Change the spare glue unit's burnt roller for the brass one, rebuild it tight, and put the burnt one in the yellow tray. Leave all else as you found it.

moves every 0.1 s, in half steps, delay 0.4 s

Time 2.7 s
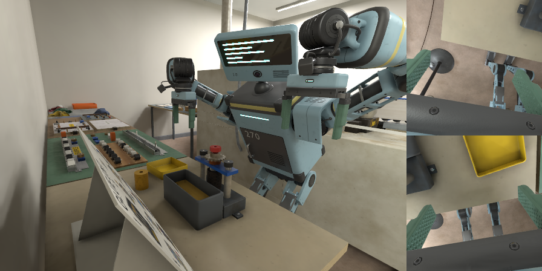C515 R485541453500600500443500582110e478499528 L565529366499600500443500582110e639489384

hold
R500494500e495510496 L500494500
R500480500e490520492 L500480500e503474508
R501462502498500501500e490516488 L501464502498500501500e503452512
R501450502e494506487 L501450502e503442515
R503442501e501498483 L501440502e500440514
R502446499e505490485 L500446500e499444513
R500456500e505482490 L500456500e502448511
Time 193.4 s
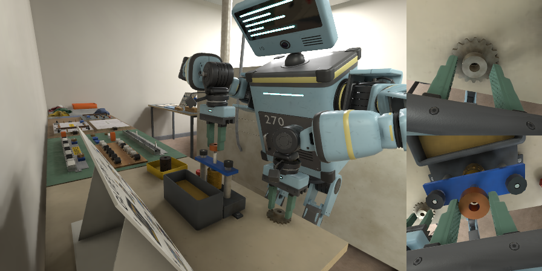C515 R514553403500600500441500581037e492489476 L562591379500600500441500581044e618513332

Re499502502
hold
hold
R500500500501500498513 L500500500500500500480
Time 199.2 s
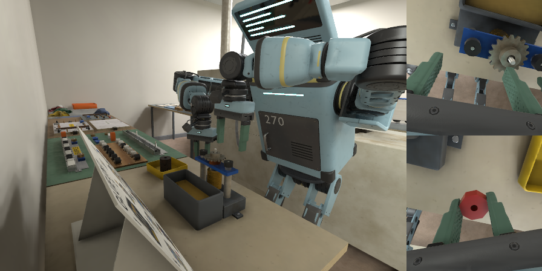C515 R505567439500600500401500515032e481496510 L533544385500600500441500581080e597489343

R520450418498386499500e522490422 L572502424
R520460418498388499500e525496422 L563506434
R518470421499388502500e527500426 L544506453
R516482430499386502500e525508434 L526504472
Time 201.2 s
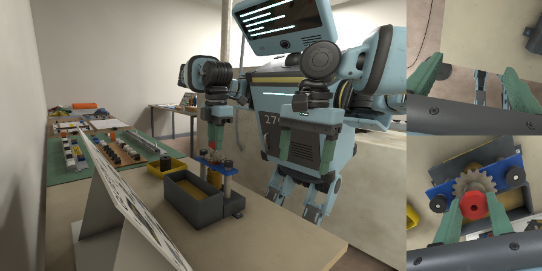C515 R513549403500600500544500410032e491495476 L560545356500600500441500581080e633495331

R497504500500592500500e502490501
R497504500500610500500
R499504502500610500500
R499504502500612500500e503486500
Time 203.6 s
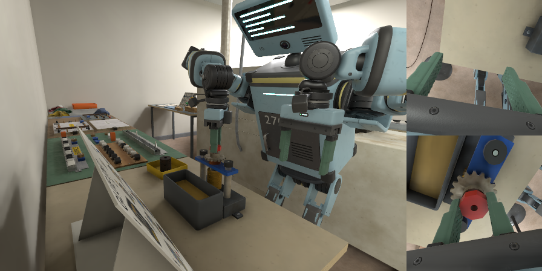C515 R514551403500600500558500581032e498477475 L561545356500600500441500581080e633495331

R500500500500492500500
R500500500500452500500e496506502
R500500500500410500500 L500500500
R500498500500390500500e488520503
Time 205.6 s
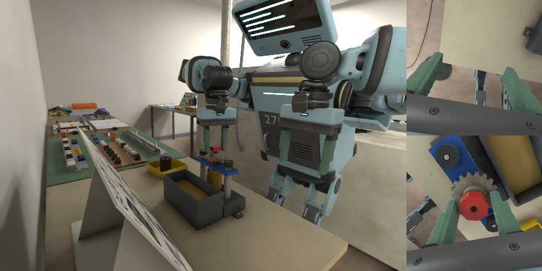C515 R513552403500600500412500452042e492491476 L560545356500600500441500581080e633495331

R500498500497386500500
R500500500498386499500e497510500
R500500500500386500500
R500500500500386500500
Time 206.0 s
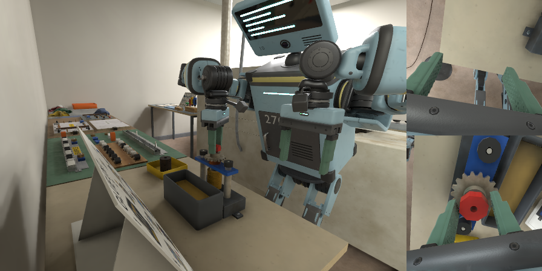C515 R513551403500600500488500401042e491494476 L560545356500600500441500581080e633495331

R500500500500386500500e498508503
R500500500500388500500
R500500500500396500500
R500502500498434499500
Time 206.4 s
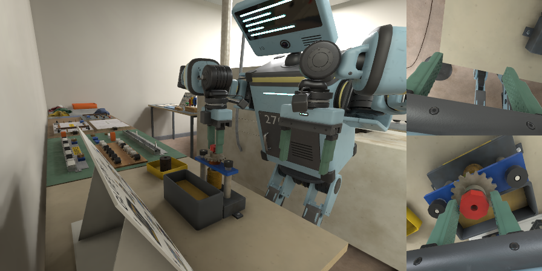C515 R513551403500600500558500419042e491497476 L560545356500600500441500581080e633495331

R500500500498474499500
R500500500500496500500
hold
R500500500500502500480
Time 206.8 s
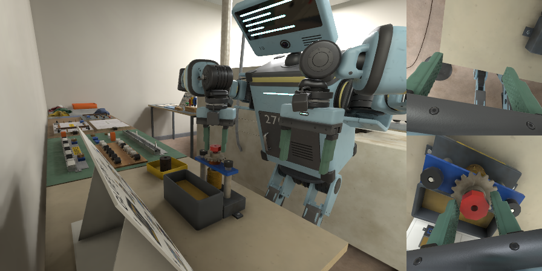C515 R513551403500600501598500483042e490499476 L560545356500600500441500581080e633495331

hold
R500500500500500500500
hold
R499500502500508500500e500488503
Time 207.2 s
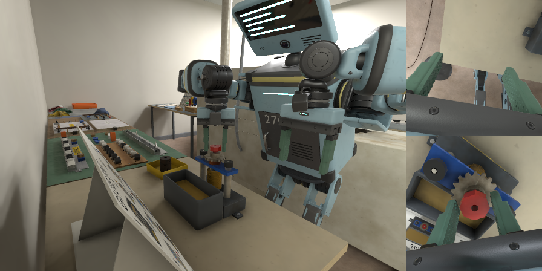C515 R513551403500600500599500487041e490499476 L560545356500600500441500581080e633495331

R499500502500546500500
R499500502502588501500
R499500502502610501500
R500500500502614501500e503488500
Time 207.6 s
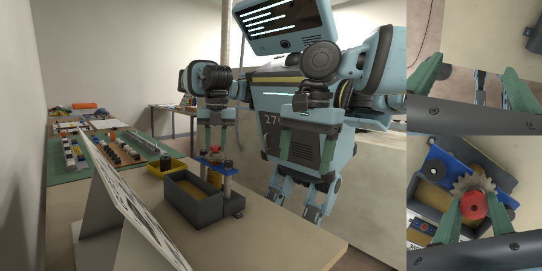C515 R514551403500600500599500486033e490498476 L560545356500600500441500581080e633495331

R500500500502614501500
R500500500502614501500e504484498
R500500500503614500500
R500500500503614500500
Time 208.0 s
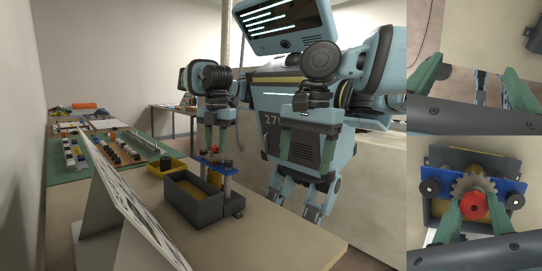C515 R513551403500600500571500430033e490497476 L560545356500600500441500581080e633495331

R500500500503614500500e505486496
R500500500503614500500
R500500500501614498500e504480501
R500500500501614498500
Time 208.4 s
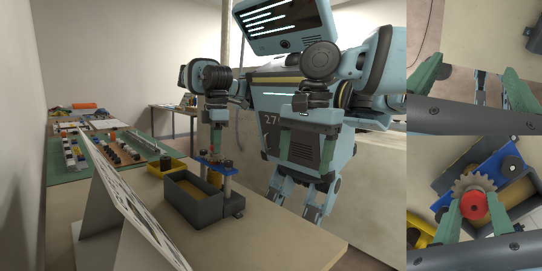C515 R513551403500600500484500401033e491494477 L560545356500600500441500581080e633495331

R500500500501612498500
R498500499501614498500e505488496
R498500499501614498500
R498500499500614500500e506482499
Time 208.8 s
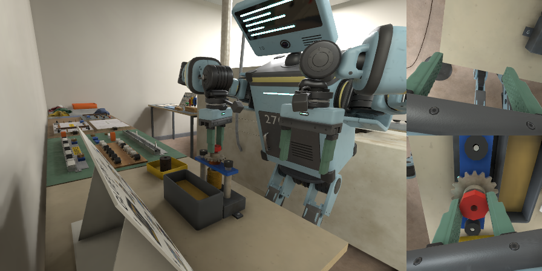C515 R513551403500600500415500447033e492490477 L561545356500600500441500581080e633495331

R498500499500614500500
R498500499500614500500e506480502
R498500499500614500500
R498500499500614500500e508478499
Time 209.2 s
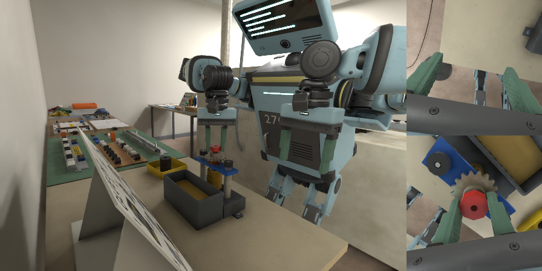C515 R514551403500600500402500518033e493487476 L561545356500600500441500581080e633495331

R498502499500614500500
R498502499500614500500e510478500
R497502500500614500500
R497502500500614500500e514472498
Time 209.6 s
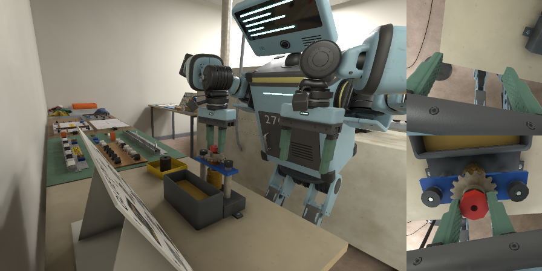C515 R514551403500600500457500590033e494483476 L561545356500600500441500581080e633495331

R497502500500614500500
R497502500500606500510
R497502500500566500509
R500500500500524500500
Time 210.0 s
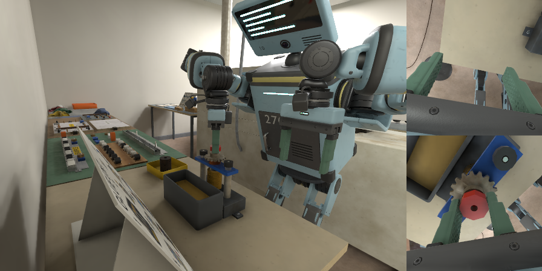C515 R514551403500600500529500596033e497478476 L561545356500600500441500581080e633495331

hold
R502498501500492500500
R500500500500452500500e496506502
R500500500500410500500
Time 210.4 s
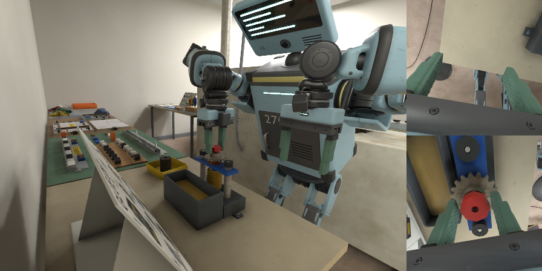C515 R513552403500600500579500561042e498476475 L560545356500600500441500581080e633495331

R500500500500390500500
R500500500500388500500e487526501
R498502499500388500500
R500500500500386500500e493518500
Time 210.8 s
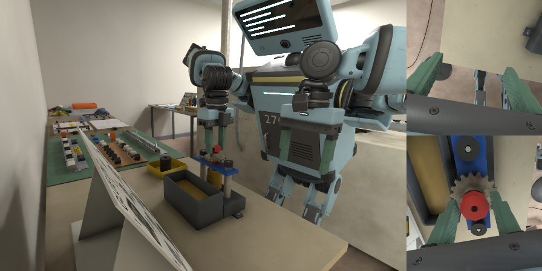C515 R514552403500600500554500584042e497477476 L560545356500600500441500581080e633495331

R500500500500386500500
R500500500500386500500
R500502500500386500500e493520500
R500500500500388500500
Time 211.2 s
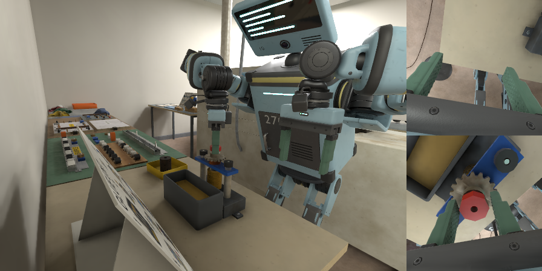C515 R513552403500600500474500596042e495483476 L560545356500600500441500581080e633495331

R500500500500388500500e494516501
R500500500500386500500
R500498500500386500500e496516499
R500500500500386500500
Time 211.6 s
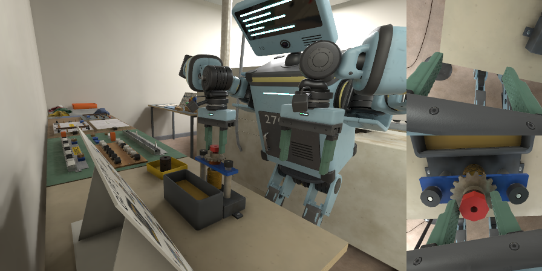C515 R514552403500600500410500544042e493487476 L560545356500600500441500581080e633495331

R500500500500386500500e497510500
R500502500500386500500
R500500500498386499500
R500500500498388499500e497510500
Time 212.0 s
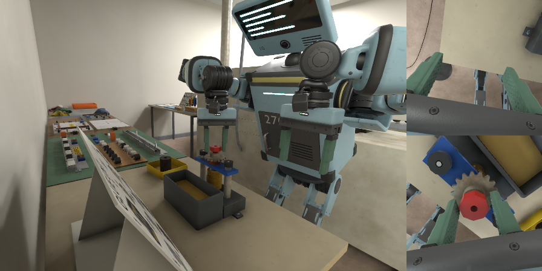C515 R513551403500600500404500472042e492491476 L560545356500600500441500581080e633495331

R500500500500388500500
R500500500499386502500
R500502500500386500500e497512500
R500500500500386500500
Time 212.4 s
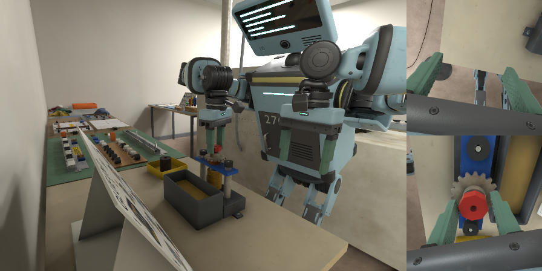C515 R513552403501600500467500406042e491494476 L560545356500600500441500581080e633495331

R500500500500386500500
R500500500498386499500e498506503
R500500500498388499500
R500500500500394500500
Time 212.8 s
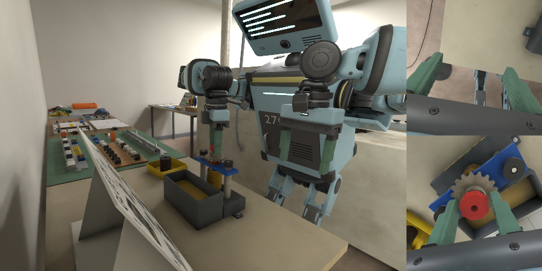C515 R513552403500600500539500408042e491496476 L560545356500600500441500581080e633495331

R500502500500434500500
R501498498499476502500
R500500500
R500500500500500500500
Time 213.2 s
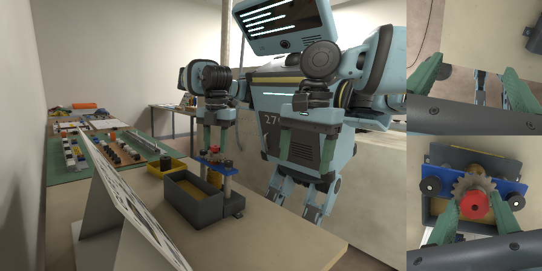C515 R513552403500600500595500468042e490499476 L560545356500600500441500581080e633495331

hold
R500500500500500500480
hold
hold
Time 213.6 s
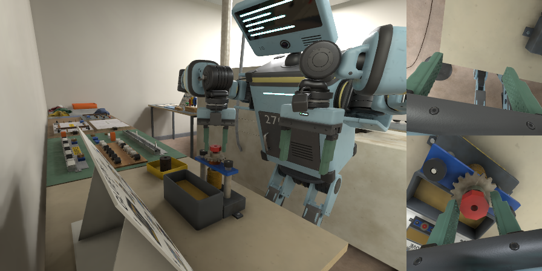C515 R513552403500600500599500487042e490499476 L560545356500600500441500581080e633495331

hold
R499500502500508500500
R499500502500548500500e500490503
R499500502500590500500
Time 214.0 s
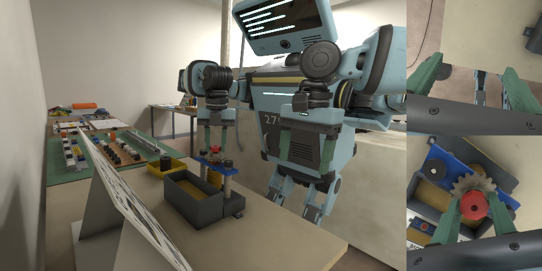C515 R514552403500600500599500488035e490499476 L560545356500600500441500581080e633495331

R500500500500610500500
R500500500500614500500e502488501
R500500500500614500500
R500500500501614498500
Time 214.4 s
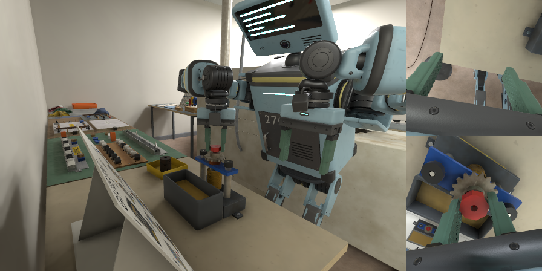C515 R514552403500600500589500455034e490498476 L560545356500600500441500581080e633495331

R500500500501612498500e503486500
R500500500501612498500
R500500500500614500500
R500500500500614500500e504486498
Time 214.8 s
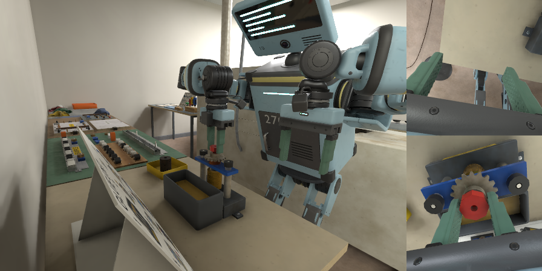C515 R513552403500600500536500407034e491496476 L560545356500600500441500581080e633495331

R500500500501614498500
R500500500501614498500e505484496
R500500500501614498500
R498500499501614498500
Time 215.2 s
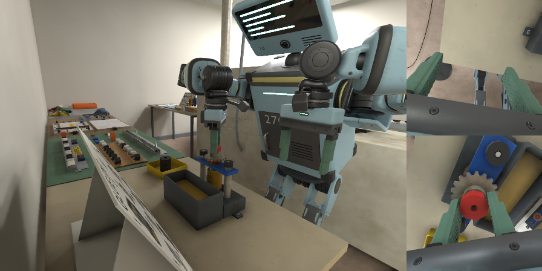C515 R513552403500600500454500411034e491493477 L560545356500600500441500581080e633495331

R498500499501614498500e507482497
R498500499501614498500
R498500499501614498500
R498500499501614498500e506484499
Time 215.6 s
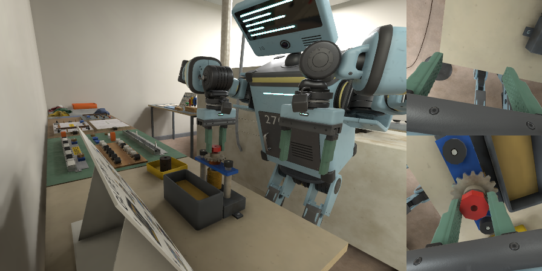C515 R514552403500600500403499475034e492490477 L560545356500600500441500581080e633495331

R498502499501614498500
R498502499500614500500e508478499
R498502499500614500500
R498502499500614500500
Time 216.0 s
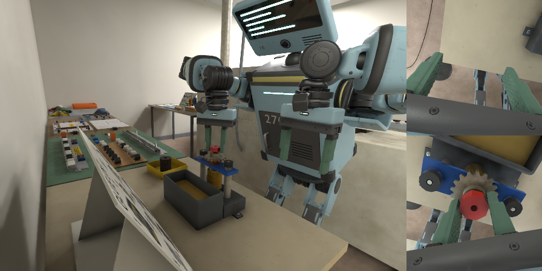C515 R514552403500600500424500565034e493486476 L560545356500600500441500581080e633495331

R498502499500614500500e512476497
R497502500500614500500
R497502500500614500500
R497502500500606500510e514478495
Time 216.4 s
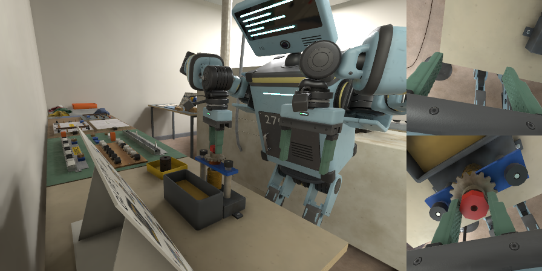C515 R514552403500600500487500599034e495482476 L561545356500600500441500581080e633495331

R497502500500568500508
hold
hold
R502500501500492500500
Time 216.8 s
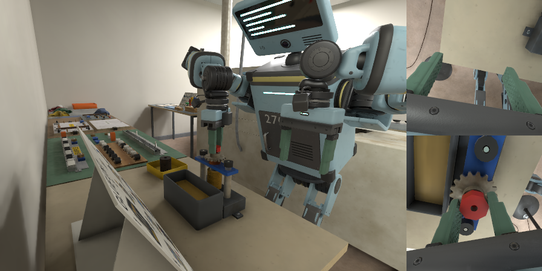C515 R514552403500600500565500576034e498477475 L561545356500600500441500581080e633495331

R500500500500452500500
R500500500500410500500
R500500500500392500500e488522503
R500500500500388500500
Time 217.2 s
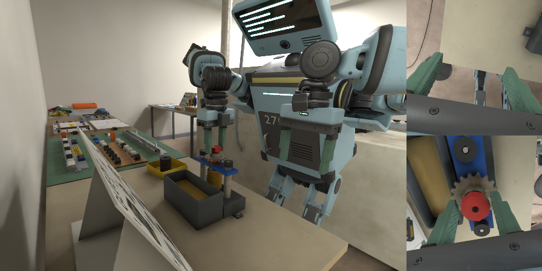C515 R513552403500600500579500561042e498476475 L560545356500600500441500581080e633495331

R500500500500386500500e490518500
R500502500500386500500
R500500500500386500500
R500500500500386500500e493520500
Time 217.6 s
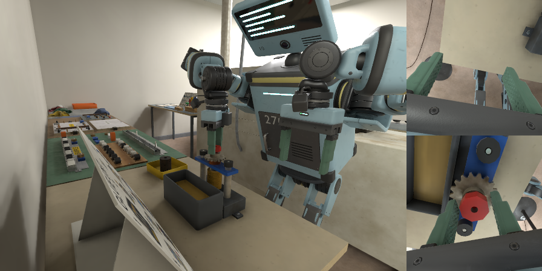C515 R513552403500600500516500599042e495481476 L560545356500600500441500581080e633495331

R500500500500388500500
R500500500500386500500e494516501
R500502500500386500500
R500498500500386500500e494516501
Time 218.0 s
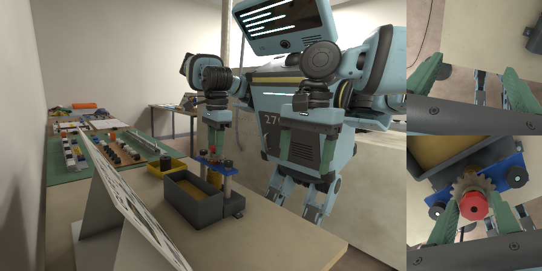C515 R513552403500600500436500577042e493486476 L560545356500600500441500581080e633495331

R500500500500386500500
R500500500500388500500e497510500
R500500500500388500500
R500500500500386500500
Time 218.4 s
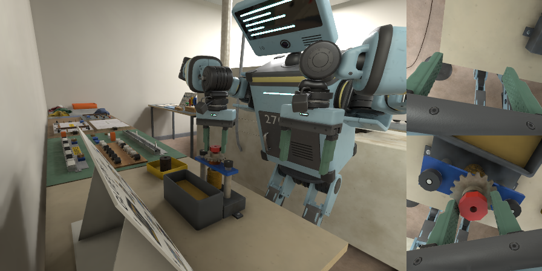C515 R513552403500600500401500514042e492489476 L560545356500600500441500581080e633495331

R500502500498386499500e496512502
R500500500498386499500
R501498498500386500500
R500500500500386500500e498510499
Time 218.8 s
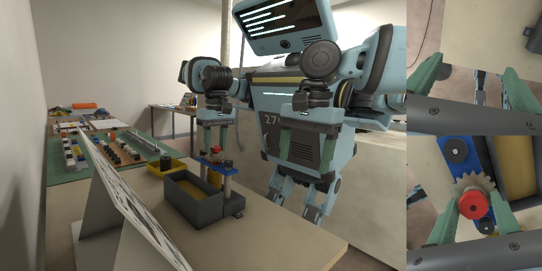C515 R513552403500600500431500427042e491493476 L561545356500600500441500581080e633495331

R500500500500388500500
R500500500499388502500
R500500500499386502500e498510499
R500500500500386500500
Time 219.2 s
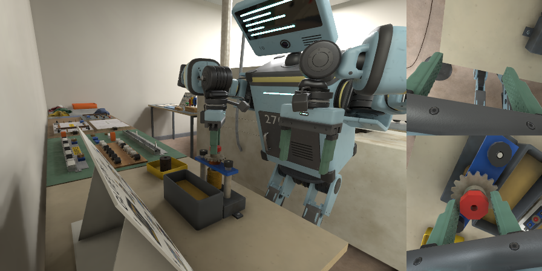C515 R513552403500600500509500400042e491495476 L560545356500600500441500581080e633495331

R500500500500386500500e500510497
R500502500498394499480
R500500500498434499500
R500500500500476500500
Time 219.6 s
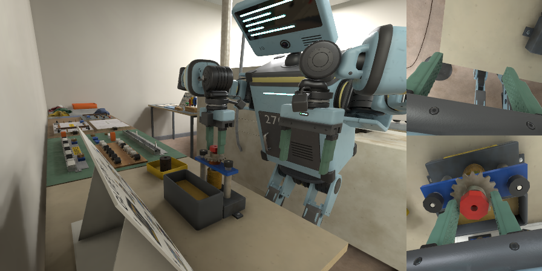C515 R513552403500600500574500432042e490498476 L560545356500600500441500581080e633495331

hold
hold
hold
R499500502502550501500e502488501
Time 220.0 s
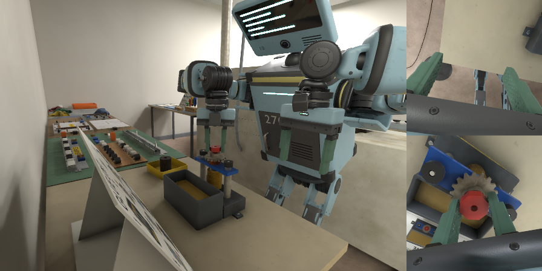C515 R514552403500600500599500487034e490499476 L560545356500600500441500581080e633495331

R499500502502598501500
R499500502502616501500e502488501
R500500500503618500500
R500500500503618500500e504486498
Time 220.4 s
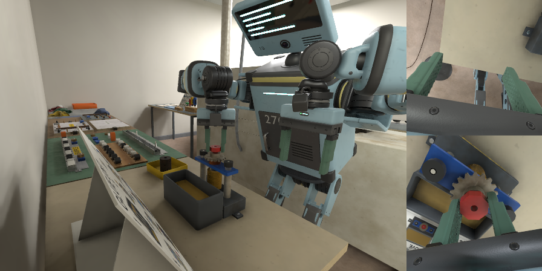C515 R514552403500600500593500464034e490499476 L560545356500600500441500581080e633495331

R500500500502618501500
R500500500502618501500
R500500500502618501500e503486500
R500500500503618500500
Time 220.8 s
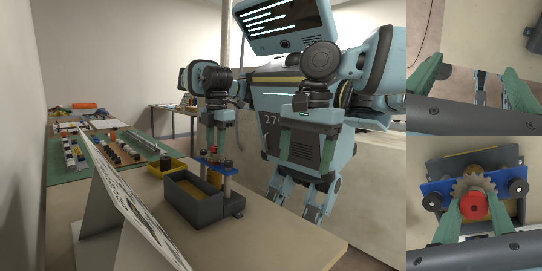C515 R513552403500600500542500409034e491496476 L560545356500600500441500581080e633495331

R500500500503620500500e505486496
R500500500501620498500
R500500500501618498500e504482501
R500500500501618498500
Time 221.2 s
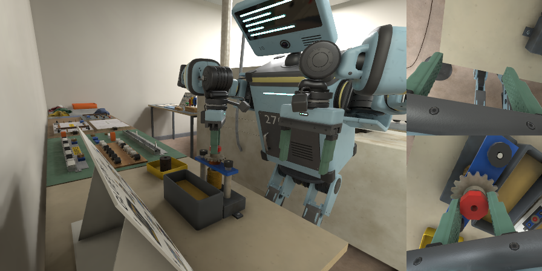C515 R513552403500600499457499410034e491494477 L560545356500600500441500581080e633495331

R498502499501618498500e507480497
R498502499501618498500
R498502499501616498500
R498502499501598498500
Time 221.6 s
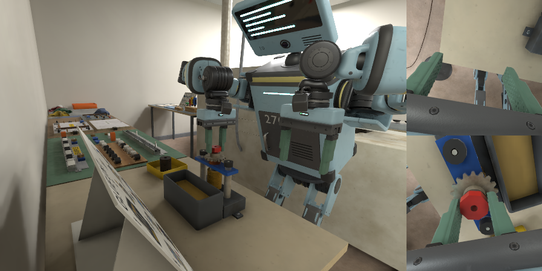C515 R514552403499600499401499487034e492491477 L561545356500600500441500581080e633495331

R498502499501578498500e504486501
R498502499501570498500
R498502499500568500500
R498502499500568500500
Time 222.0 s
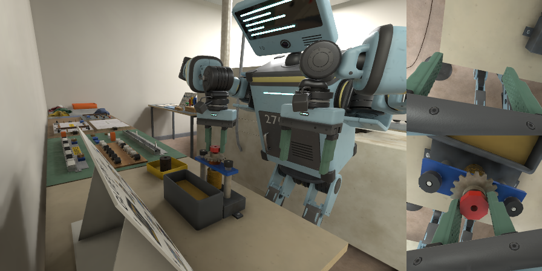C515 R514552403499600500416499554034e493487476 L561545356500600500441500581080e633495331

R498502499500566500500e506486499
R498502499500568500500
R498502499500566500500
R500502500500550500500
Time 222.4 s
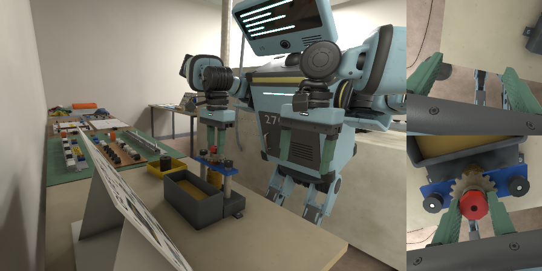C515 R514552403500600500453500588034e494485476 L560545356500600500441500581080e633495331

R500502500500532500500
R500502500500524500500
R500500500500496500500
hold
